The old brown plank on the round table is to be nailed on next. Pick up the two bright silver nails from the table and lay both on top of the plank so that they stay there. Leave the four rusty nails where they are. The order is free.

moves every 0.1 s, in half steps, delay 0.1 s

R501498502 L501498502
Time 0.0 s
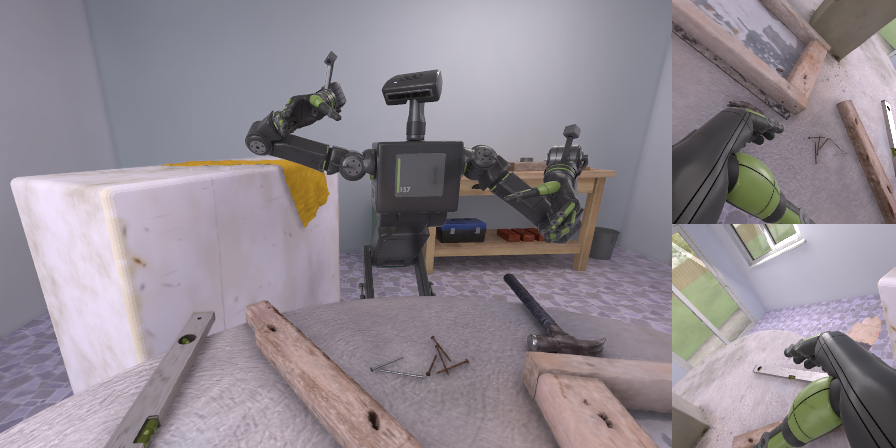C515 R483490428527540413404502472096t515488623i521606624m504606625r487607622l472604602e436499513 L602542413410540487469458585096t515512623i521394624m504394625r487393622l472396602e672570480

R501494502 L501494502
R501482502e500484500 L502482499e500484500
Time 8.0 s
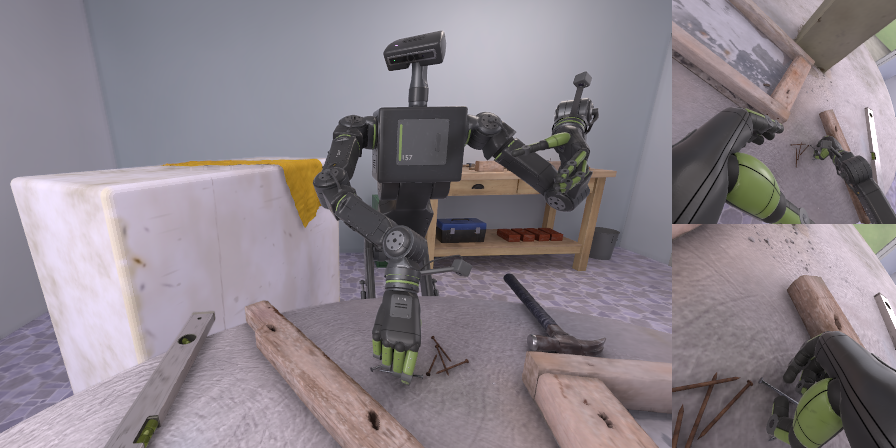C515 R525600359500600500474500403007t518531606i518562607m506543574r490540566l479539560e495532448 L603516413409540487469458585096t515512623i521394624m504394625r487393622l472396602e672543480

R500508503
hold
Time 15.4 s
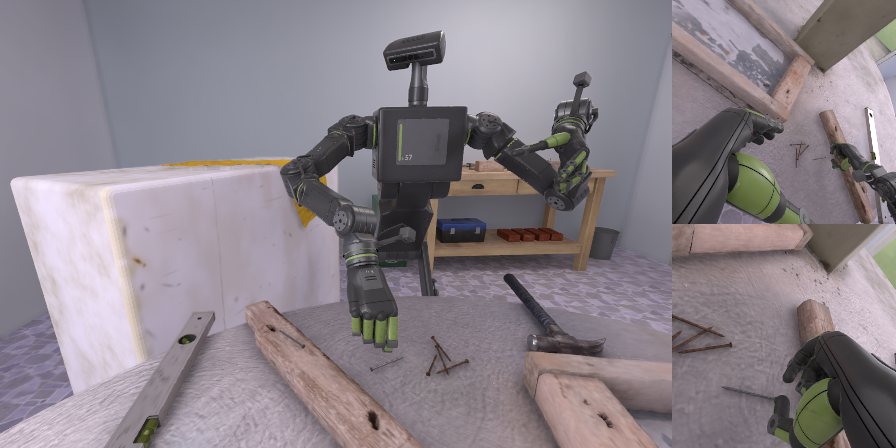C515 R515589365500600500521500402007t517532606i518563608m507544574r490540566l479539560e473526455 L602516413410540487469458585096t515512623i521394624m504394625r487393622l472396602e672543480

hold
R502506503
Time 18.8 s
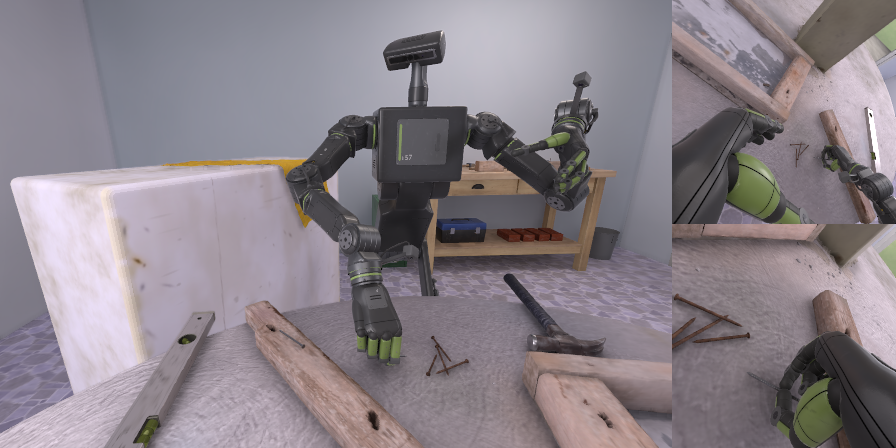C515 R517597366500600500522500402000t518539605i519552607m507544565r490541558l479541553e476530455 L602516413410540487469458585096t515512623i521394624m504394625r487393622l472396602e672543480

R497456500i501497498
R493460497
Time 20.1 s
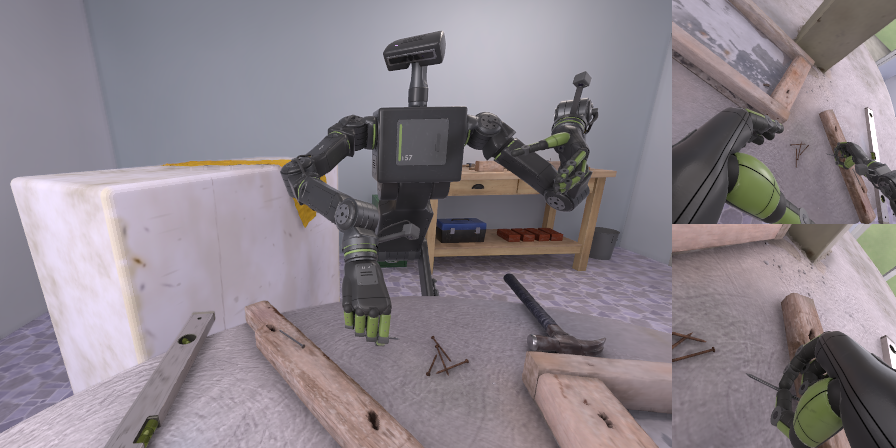C515 R511586363500600500506500400000t518539605i520552607m507545564r490542558l478541552e473525454 L602516413410540487469458585096t515512623i521394624m504394625r487393622l472396602e672543480

R461486483498536501500
R461490483498536501500
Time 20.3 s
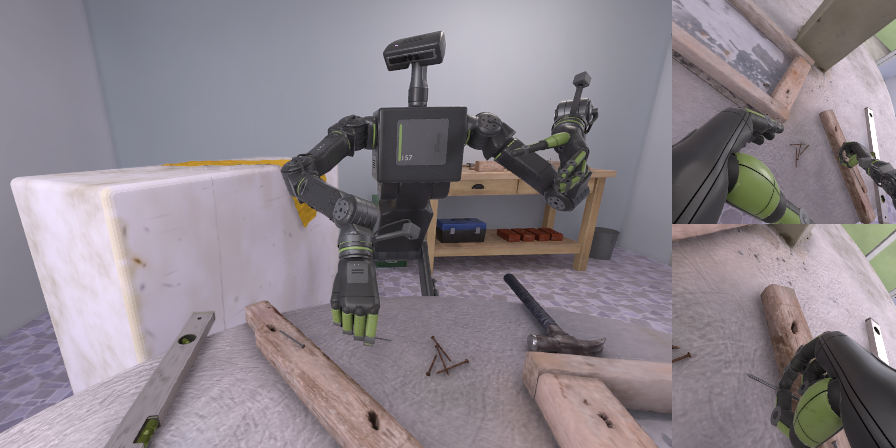C515 R507584361500600500492500400000t518539605i520552607m507545564r490542558l478541552e473524454 L602516413410540487469458585096t515512623i521394624m504394625r487393622l472396602e672543480

R459494483500536500500
R459496483500536500500
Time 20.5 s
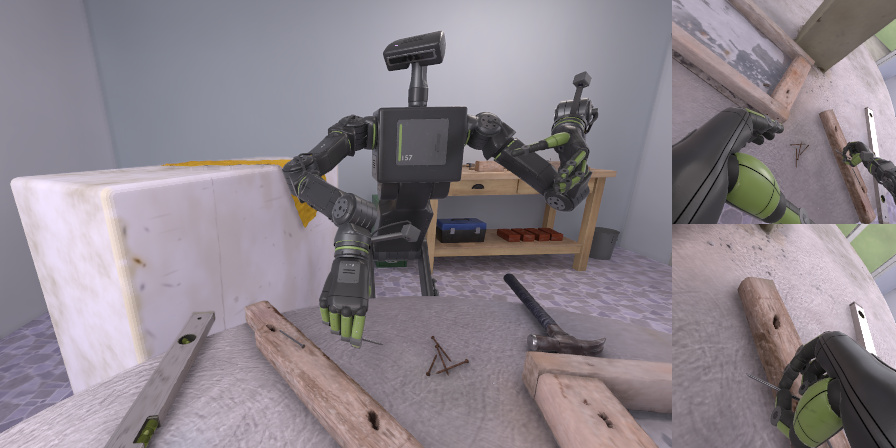C515 R503583359500600500479500402000t518539605i520552607m507545564r490542558l478541552e475524453 L602516413410540487469458585096t515512623i521394624m504394625r487393622l472396602e672543480

R460500484500536500500
R460504484500536500500
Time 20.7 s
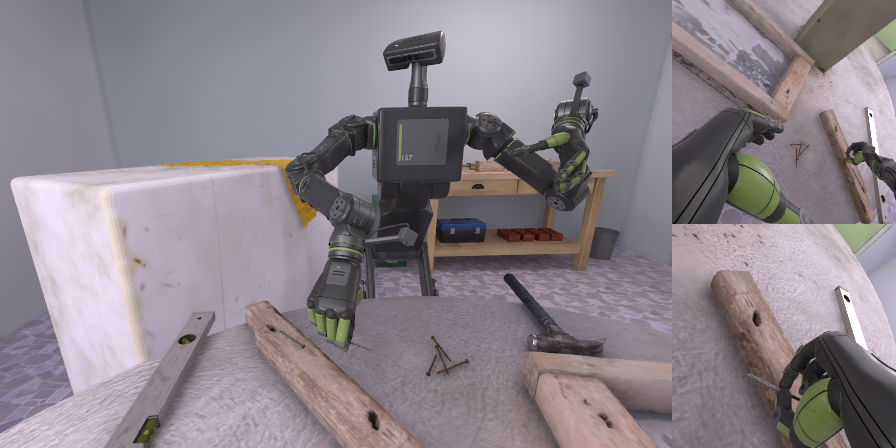C515 R498583357500600500466500406000t518539605i520552607m507545564r490542558l478541552e477523451 L602516413410540487469458585096t515512623i521394624m504394625r487393622l472396602e672543480

R462510485500534500500
R469516487498530501500
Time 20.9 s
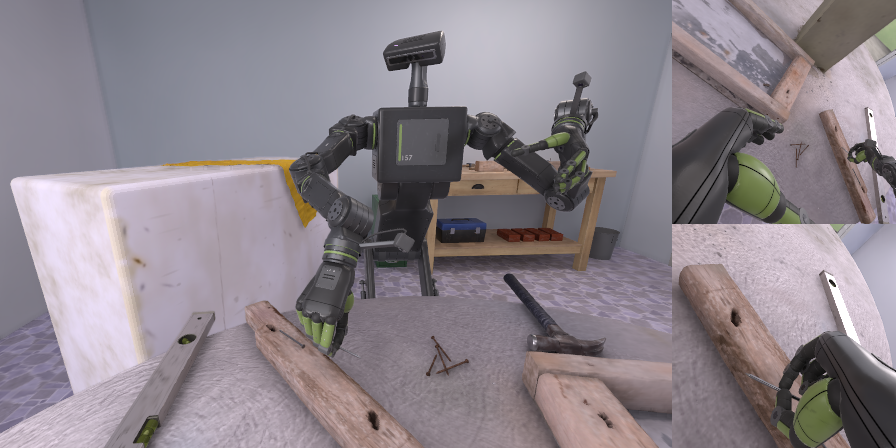C515 R494584355500600501453501411000t518539605i520552607m507545564r490542558l478541552e480523450 L602516413410540487469458585096t515512623i521394624m504394625r487393622l472396602e672543480

R479522491498522501500
R488524496498514501500
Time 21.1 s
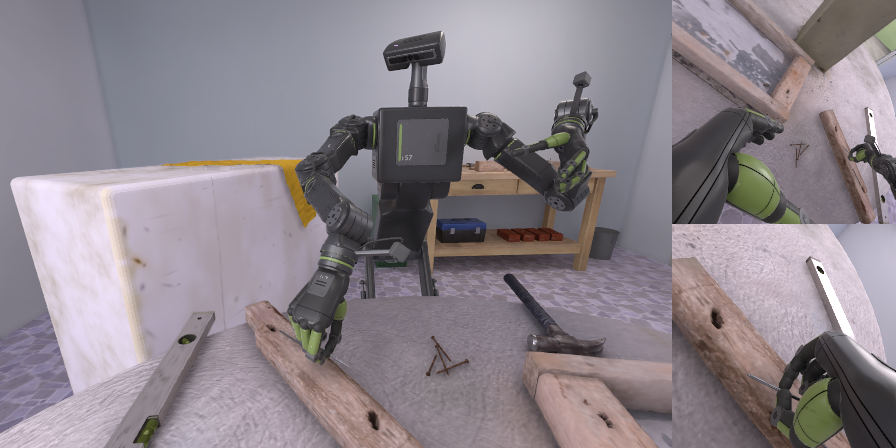C515 R491587353500600500444500417000t518539605i520552607m507545564r490542558l478541552e484523448 L602516413410540487469458585096t515512623i521394624m504394625r487393622l472396602e672543480

R493520500
R497514502500502500500t500502500
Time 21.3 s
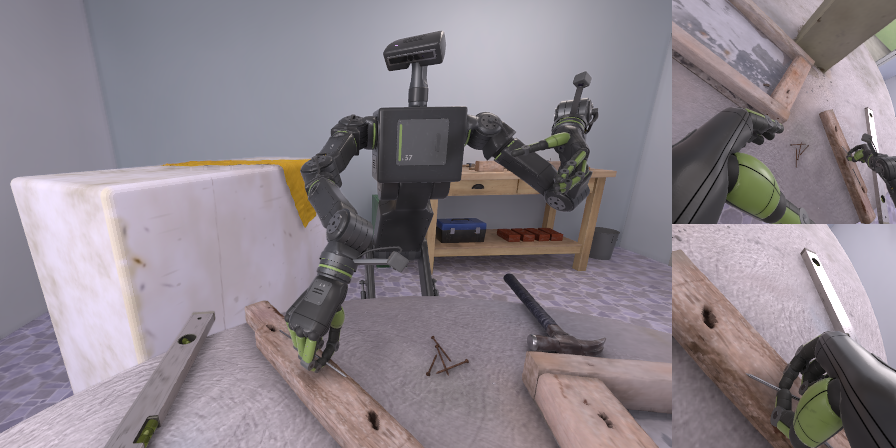C515 R490590353500600500441500419000t518539605i520552607m507545564r490542558l478541552e487524447 L603516413410540487469458585096t515512623i521394624m504394625r487393622l472396602e672543480

R500506503t500501500i500499500
Rt500499500i500501500
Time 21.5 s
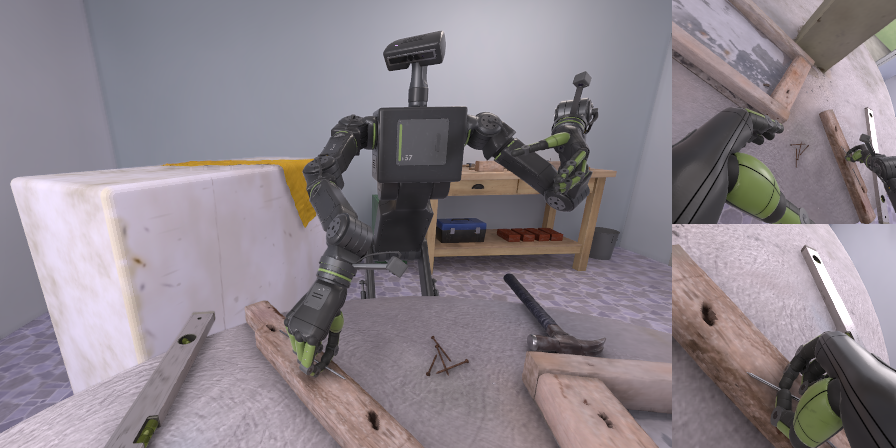C515 R489591353500600500441500420000t518539606i520552607m507545564r490542558l478541552e489524447 L602516413410540487469458585096t515512623i521394624m504394625r487393622l472396602e672543480

Rt500496500i500503500
R500498503t500494500i500505500
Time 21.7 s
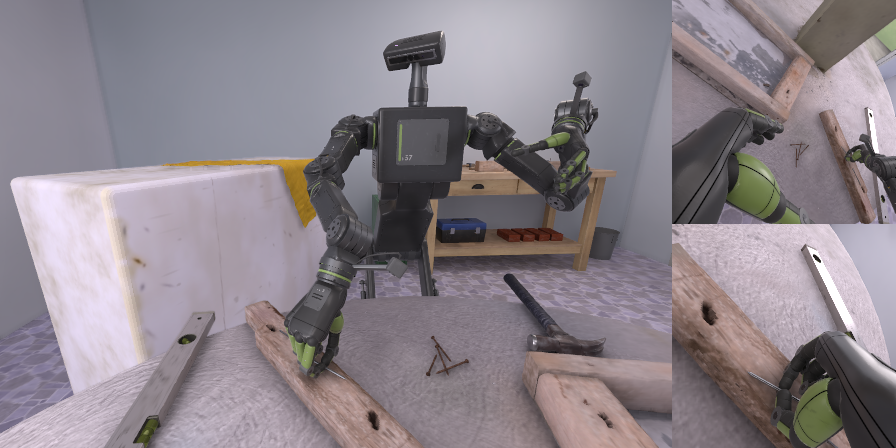C515 R489591353500600500441500420000t518538606i520553607m507545564r490542558l478541552e489524447 L602516413410540487469458585096t515512623i521394624m504394625r487393622l472396602e672543480

Rt500494501i499509500m500499504r500500502l500499502
Rm500500506l501497503
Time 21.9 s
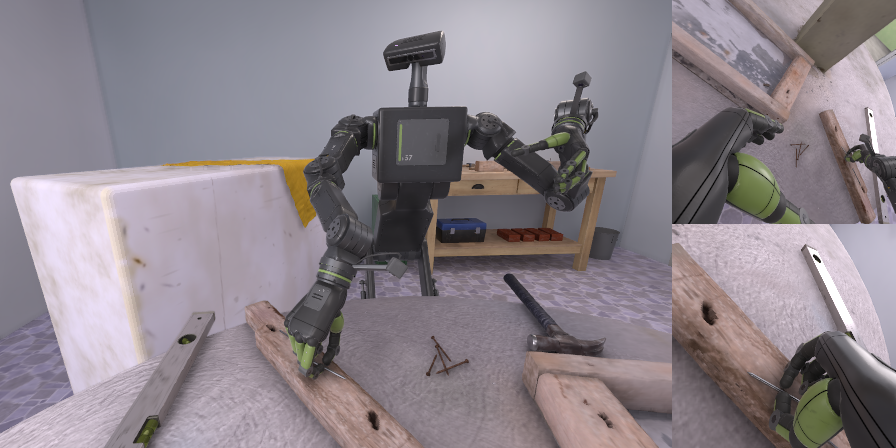C515 R489591353500600500441500420002t518534606i520556607m507545565r490542558l478541552e489524447 L602516413410540487469458585096t515512623i521394624m504394625r487393622l472396602e672543480

Ri499504500m499500506r500499506l501497504
Rm499499505l501498503
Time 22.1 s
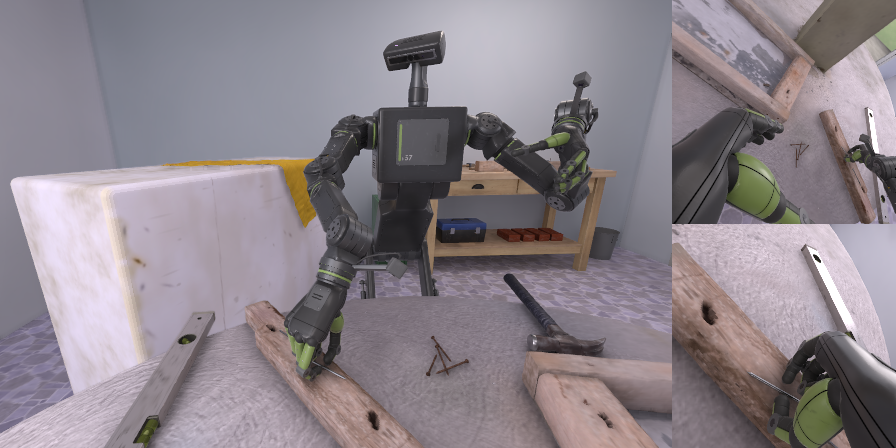C515 R489591353500600500441500420006t518532606i519561607m507544569r490541560l479539554e489524447 L602516413410540487469458585096t515512623i521394624m504394625r487393622l472396602e672543480

Rm500499504r500499505l500500502
Rm500500502r500500502l500500502
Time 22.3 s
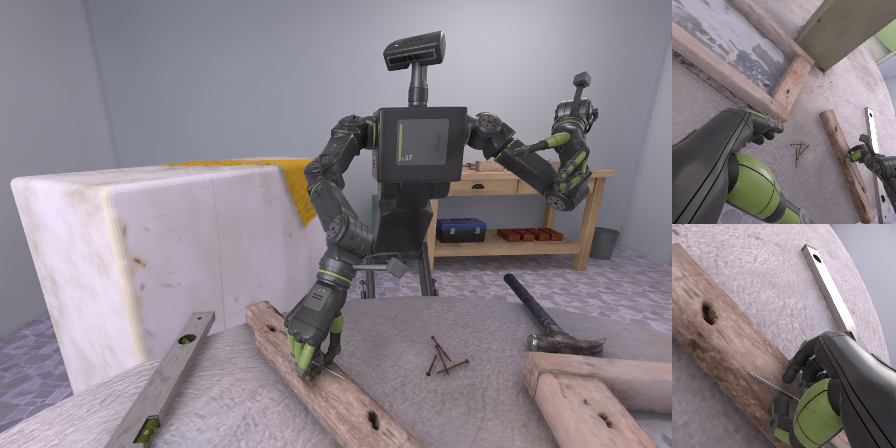C515 R489591353500600500441500420006t518532607i519562607m506544572r490541564l479538557e489524447 L602516413410540487469458585096t515512623i521394624m504394625r487393622l472396602e672543480

Rm500500501r500500502
Rm500500501
R500496503t500494500i499506500l500501501
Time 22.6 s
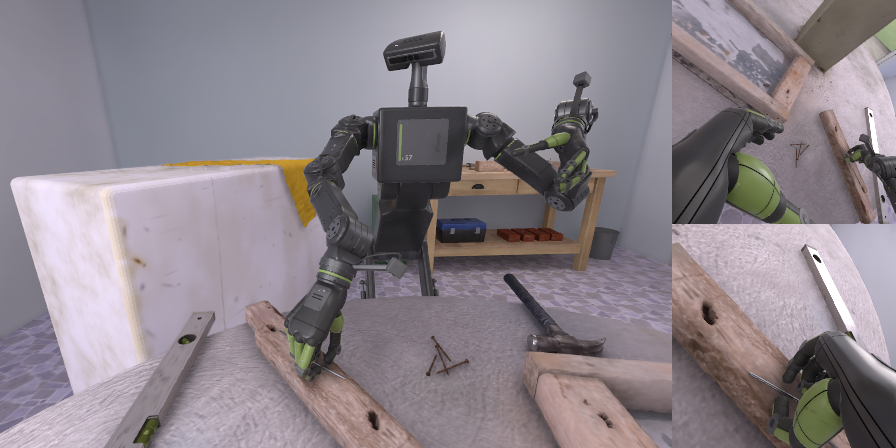C515 R489591353500600500441500420006t518532607i518562607m506544574r490540566l479538558e489524447 L602516413410540487469458585096t515512623i521394624m504394625r487393622l472396602e672543480

R501486504t499484503i497518502
R501472504498500501500t498485503i497517503l500501501
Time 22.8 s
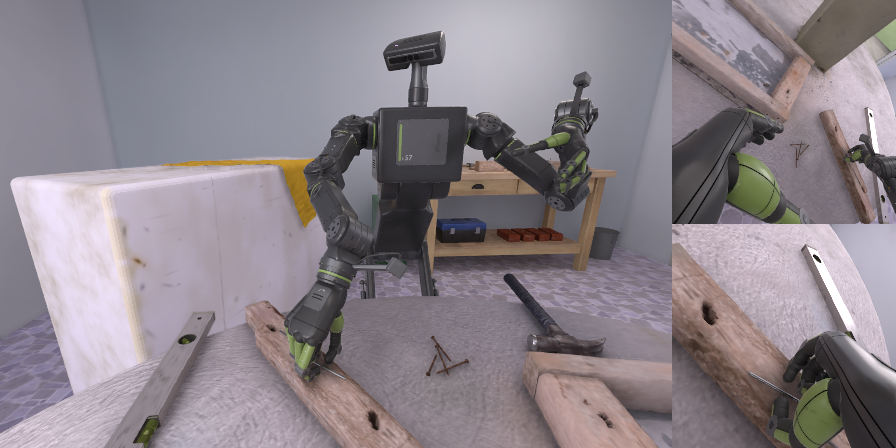C515 R490591353500600500441500420011t518528607i518565608m506543574r490540566l479539559e489524447 L602516413410540487469458585096t515512623i521394624m504394625r487393622l472396602e672543480

R499454506490500502500t498491501
R499440508480500502500t498495500
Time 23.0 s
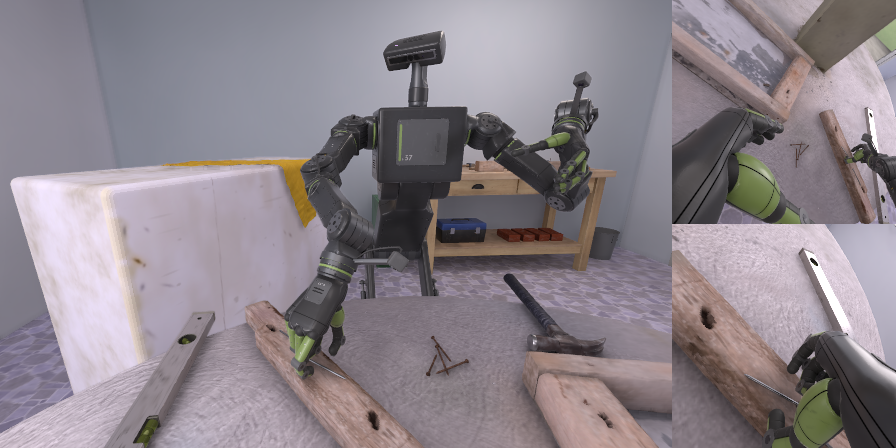C515 R490588353499600499441499420029t516517609i516578610m506543574r490540566l479539559e487523447 L603516413410540487469458585096t515512623i521394624m504394625r487393622l472396602e672543480

R499430516472500502500e432498528
R501424519471500503500e438498534
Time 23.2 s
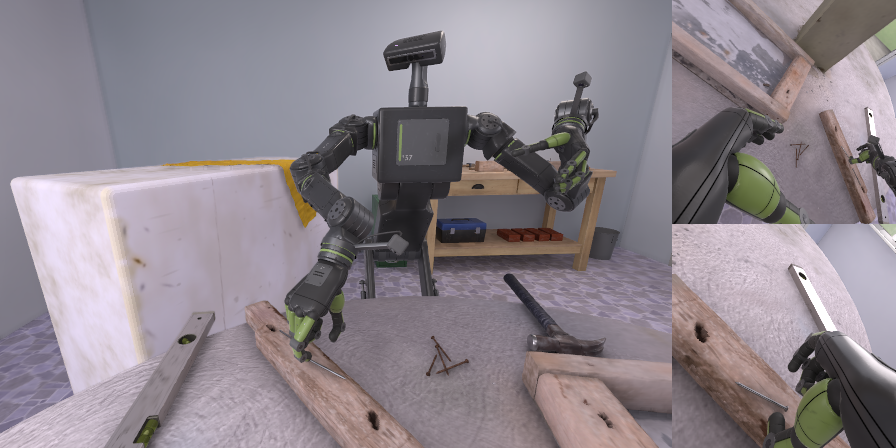C515 R489581353498599490441491420032t515515609i515580610m506543574r490540566l479539559e480523449 L603516413409540487469458585096t515512623i521394624m504394625r487393622l472396602e672543480

R502428520471500503500t500499500
R505440521475500503500
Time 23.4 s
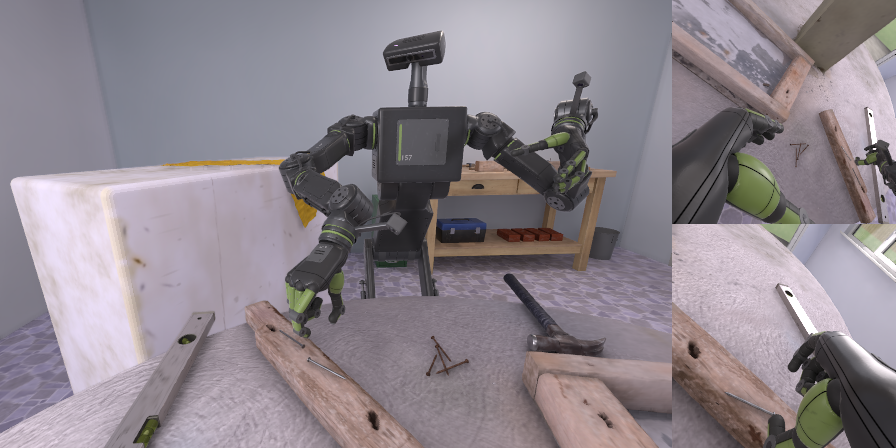C515 R490572355497598478441481422033t515514609i515580610m506543574r490540566l479539559e472522453 L602516413410540487469458585096t515512623i521394624m504394625r487393622l472396602e672543480

R504458517482500503500
R502470513488500501500
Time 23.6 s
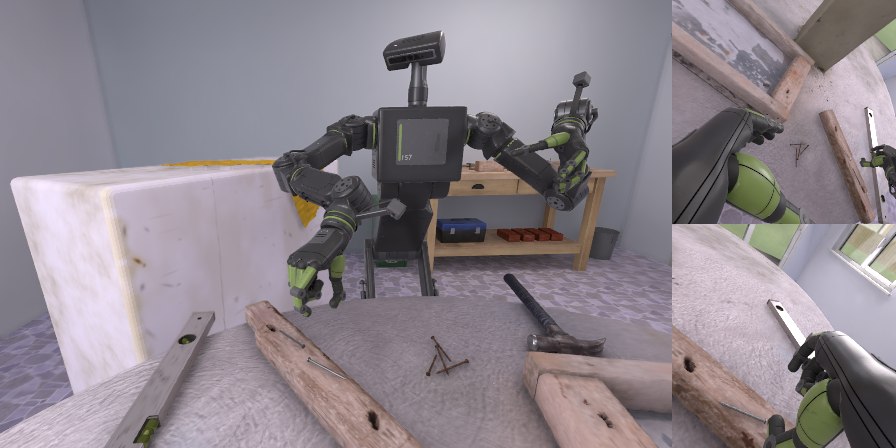C515 R490566357496595470441473424033t515513609i515580610m506543574r490540566l479539559e468522456 L602516413410540487469458585096t515512623i521394624m504394625r487393622l472396602e672543480

hold
R500494503
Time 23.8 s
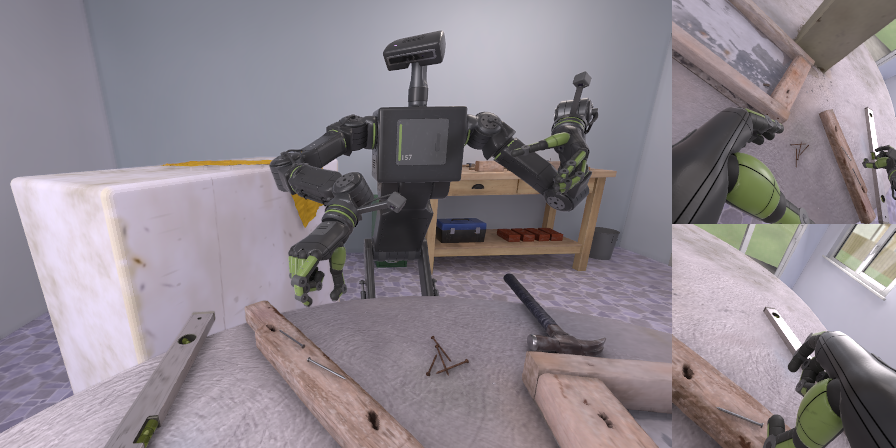C515 R490564358496594466441470425033t515513609i515580610m506543574r490540566l479539559e465521458 L602516413410540487469458585096t515512623i521394624m504394625r487393622l472396602e672543480

R501498502500498500500
hold
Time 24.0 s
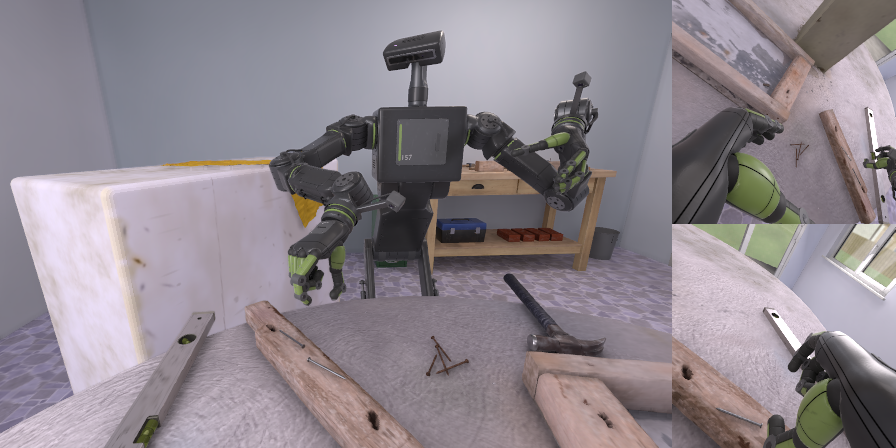C515 R490564357496594466441470425033t515513609i515580610m506543574r490540566l479539559e465521458 L602516413410540487469458585096t515512623i521394624m504394625r487393622l472396602e672543480

hold
hold
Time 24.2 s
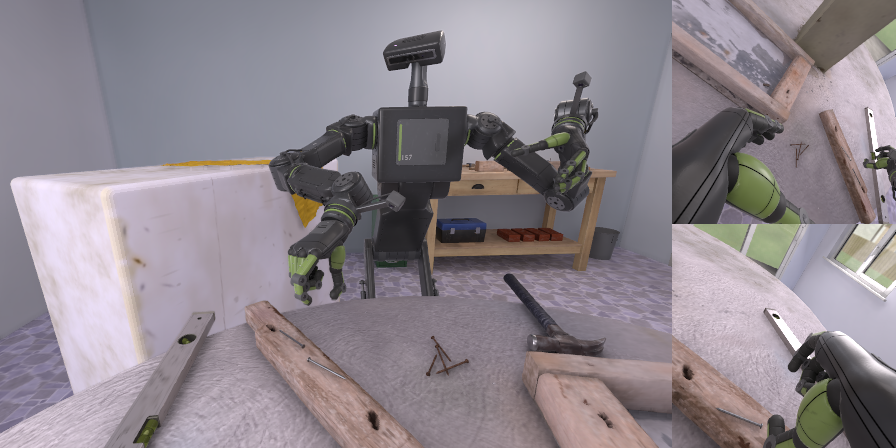C515 R490564358496594466442470425033t515513609i515580610m506543574r490540566l479539559e465521458 L602516413410540487469458585096t515512623i521394624m504394625r487393622l472396602e672543480

hold
hold
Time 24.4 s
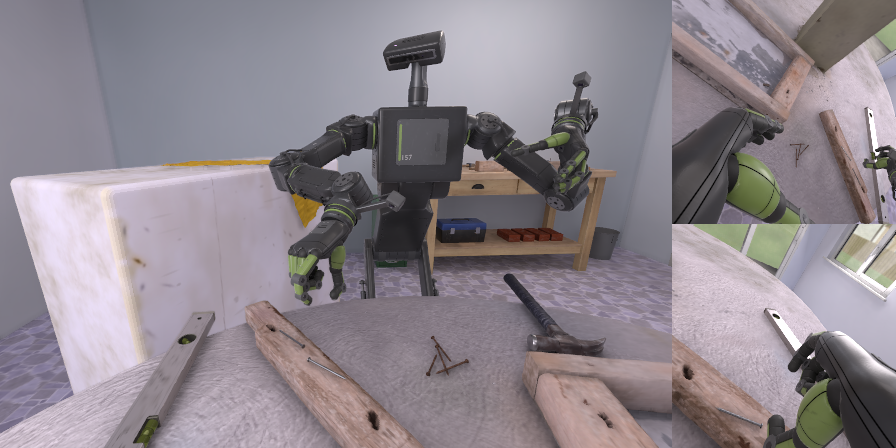C515 R490564358496594466442470424033t515513609i515580610m506543574r490540566l479539559e465521458 L602516413410540487469458585096t515512623i521394624m504394625r487393622l472396602e672543480

hold
hold
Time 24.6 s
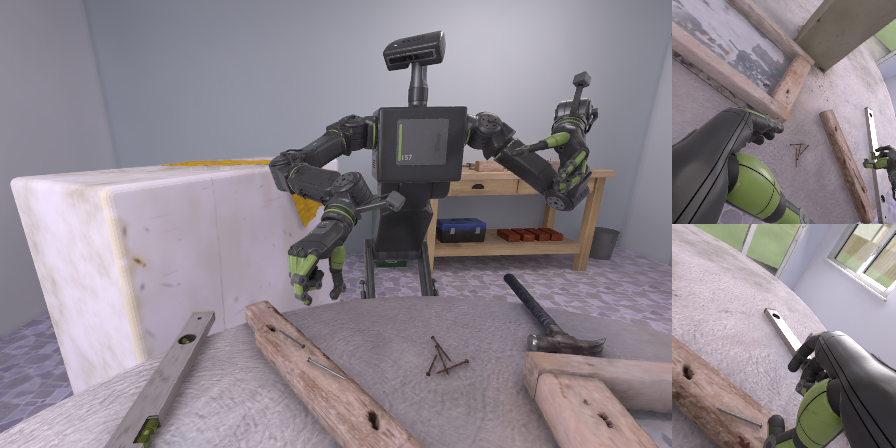C515 R490564358496594466442470424033t515513609i515580610m506543574r490540566l479539559e465521458 L602516413410540487469458585096t515512623i521394624m504394625r487393622l472396602e672543480

hold
hold
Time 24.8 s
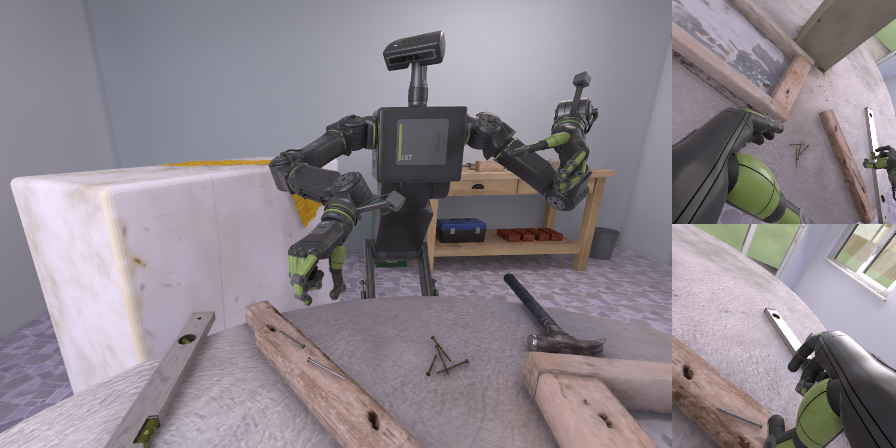C515 R490564358496594466442470424033t515513609i515580610m506543574r490540566l479539559e465521458 L602516413410540487469458585096t515512623i521394624m504394625r487393622l472396602e672543480

done
